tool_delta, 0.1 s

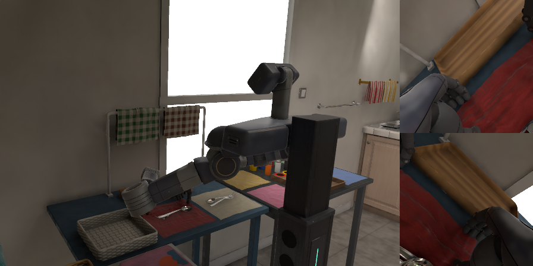R -56 680 1502, -1 100 1, -73 -2 68, 47, tips 15 16 125, 21 78 125, 4 78 125, -12 79 122, -28 81 110. L -227 680 1380, -1 100 1, 45 2 -89, 47, tips 15 -16 125, 21 -78 125, 4 -78 126, -13 -78 122, -28 -81 110. Base. Camera 706, 1 22 98, 100 -4 0

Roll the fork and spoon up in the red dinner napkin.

R500500507500500500501t500499500i500500500m500500500r500500500l500500500 L500500507500500500501t500500500m500500500r500500500l500500500
